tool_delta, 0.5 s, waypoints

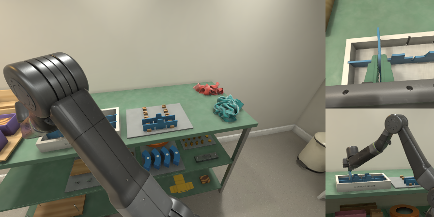R -511 466 602, -19 66 73, 97 0 25, 4. Base. Camera 595, 0 58 82, 100 0 0

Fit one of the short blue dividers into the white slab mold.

R482500515500500500496 B500500500
